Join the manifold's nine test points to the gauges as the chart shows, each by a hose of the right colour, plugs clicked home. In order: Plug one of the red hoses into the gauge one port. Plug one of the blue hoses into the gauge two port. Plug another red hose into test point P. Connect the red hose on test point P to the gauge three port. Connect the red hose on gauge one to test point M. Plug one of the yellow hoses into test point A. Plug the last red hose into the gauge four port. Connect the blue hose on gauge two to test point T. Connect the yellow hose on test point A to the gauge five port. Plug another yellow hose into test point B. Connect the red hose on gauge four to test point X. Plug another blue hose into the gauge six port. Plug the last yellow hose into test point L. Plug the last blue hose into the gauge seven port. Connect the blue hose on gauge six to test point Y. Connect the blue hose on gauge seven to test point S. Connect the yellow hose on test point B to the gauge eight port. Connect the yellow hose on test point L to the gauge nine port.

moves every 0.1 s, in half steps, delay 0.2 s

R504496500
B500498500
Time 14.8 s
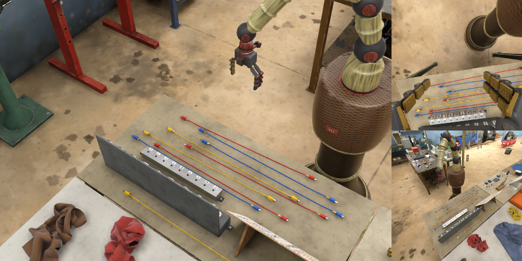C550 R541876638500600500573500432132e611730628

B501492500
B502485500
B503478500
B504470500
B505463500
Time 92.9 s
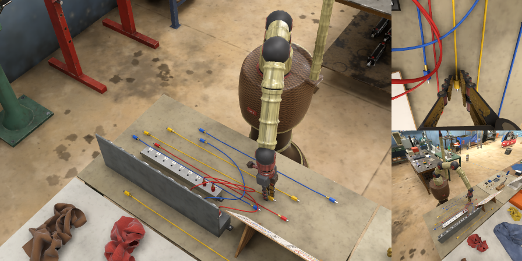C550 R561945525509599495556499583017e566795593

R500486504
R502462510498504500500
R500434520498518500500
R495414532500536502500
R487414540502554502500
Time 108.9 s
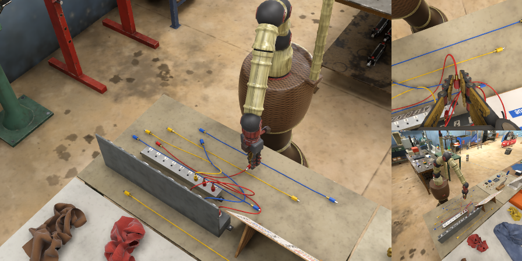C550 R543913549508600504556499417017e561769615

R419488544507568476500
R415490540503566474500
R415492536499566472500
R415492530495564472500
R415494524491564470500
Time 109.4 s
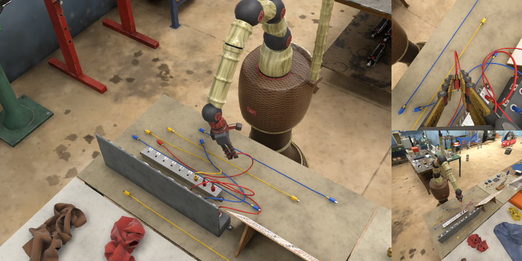C550 R520911560532595497493499400017e542770622

R418494516487562470500
R418494512483560470500
R420496506477560469500
R422496498471560471500
R424498492467558473500
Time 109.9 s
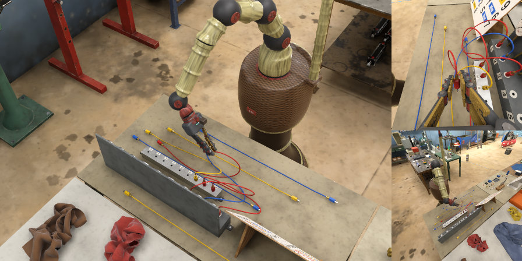C550 R497910564548580463438500422017e522776632

R428500484465558477500
R431504474460558481500
R435506466458556485500
R441510453456554489500e464570487
R445516437456554495500e471580463
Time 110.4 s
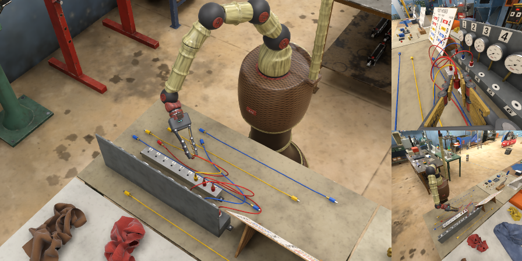C550 R476910559531549419406501465017e507788642

R456524423460548499500
R466532411466540501500
R480532416476530501500
R494532434486518502500
R501520460492508502500
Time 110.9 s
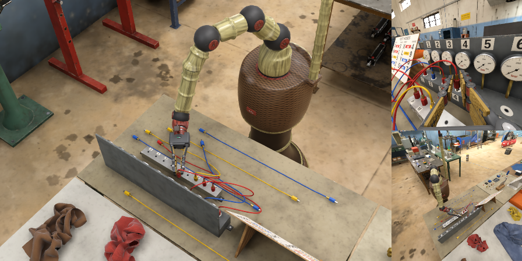C550 R462917540495515401400500506017e501808633

R506506482
hold
hold
hold
hold
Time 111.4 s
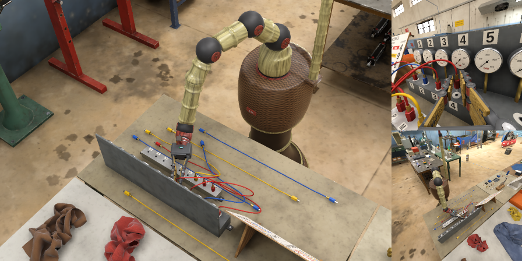C550 R461920532488510401401500512017e502818625

hold
R504498498
hold
hold
R504496502
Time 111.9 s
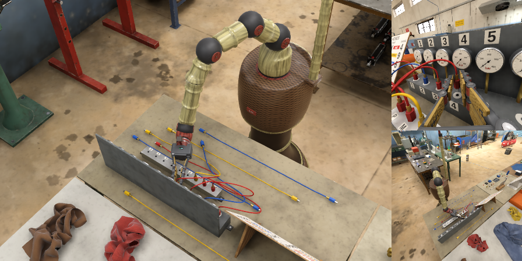C550 R461921532489510401401500511017e503818625

hold
R502498502
R502504506
R502510510
R502510510
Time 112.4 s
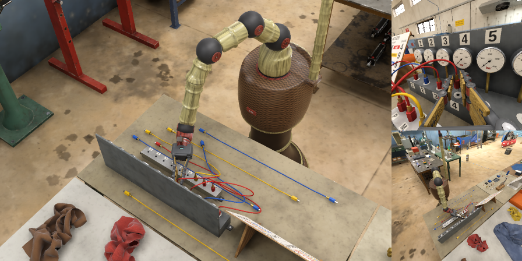C550 R462921532489510401401500511017e503818625

R502508504
R502510502
R502510502
R504514504
R508522506
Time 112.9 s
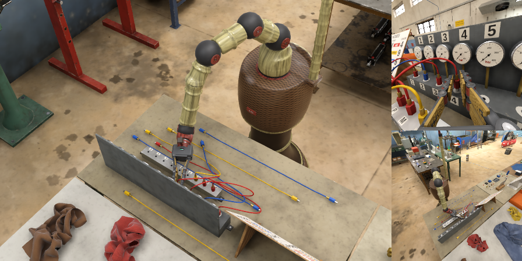C550 R462924533489509401401500511017e502821625

R508524506
R508524506
R508526504
R508526504
hold
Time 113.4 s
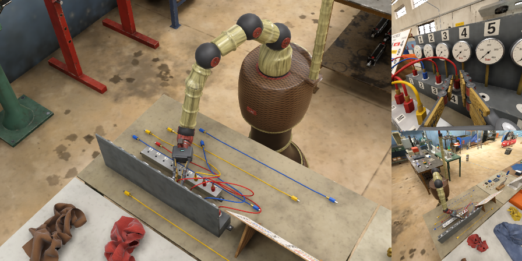C550 R461926533488506401401499511017e501825624

R508524504
R506516504
R506510502
R504502502
R504494502
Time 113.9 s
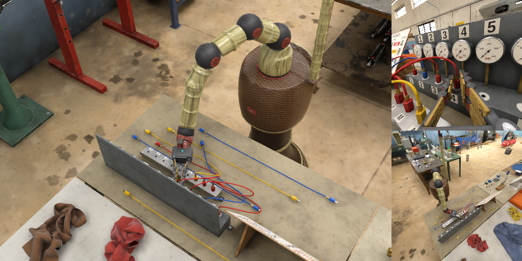C550 R461927533489508401401500511017e501825624

R504492504
hold
hold
R502494504
hold
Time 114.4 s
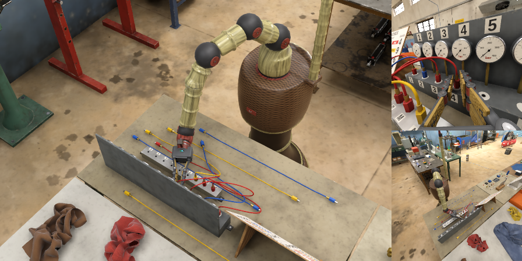C550 R461927533488510401401500512017e501823624

R502494504500500500500
hold
R502494504500500500511
hold
hold
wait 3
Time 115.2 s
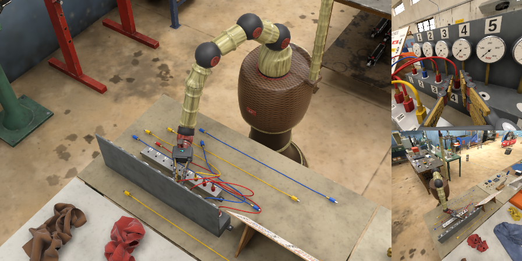C550 R461927533488510401401500512020e501823624

R502496508
R507492530
R511484558502498498500
R512474584504496498500
R516464600510492498500
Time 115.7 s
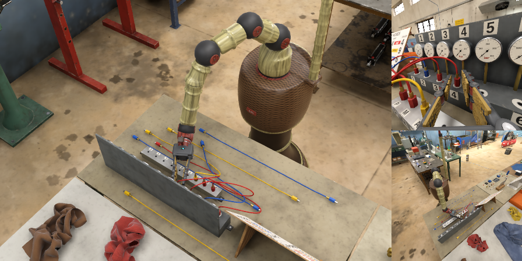C550 R462926537488510401401500512028e501822626

R518458606518484498500
R520454600528476499500
R522460591538472499500
R524470581546468503500
R524480569552466505500
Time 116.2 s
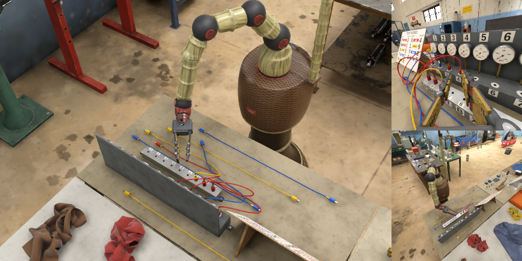C550 R466917564501527404400500499028e499803644

R525486563556470507500
R527490557558474511500
R531494555558478513500
R531498555558486515500
R531502555558492517500
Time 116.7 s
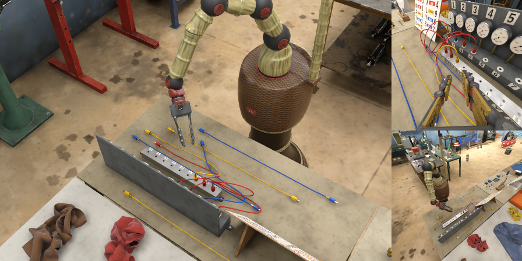C550 R473914582519570431403500474028e510779652

R533504557558498517500
R531508555556504515500
R527514549552508515500
R525522545548510513500
R525538543544512511500
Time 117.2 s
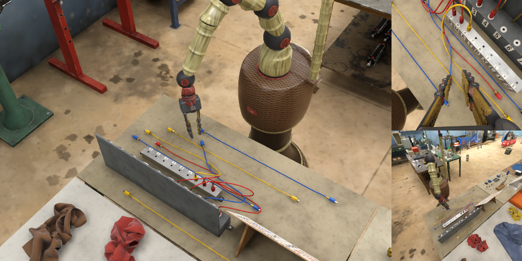C550 R482916598508597475404501473028e525764647

R523554543542512509500
R515558530530510507500
R508552516516506504500
R504532508
hold
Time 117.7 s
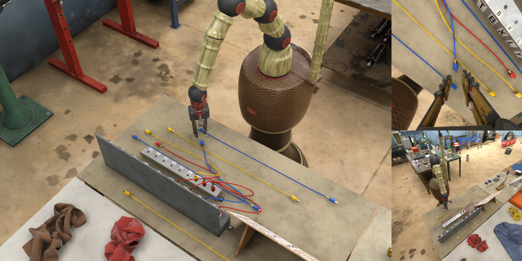C550 R486929607499600509401500483028e526768635

hold
hold
hold
hold
R498498502
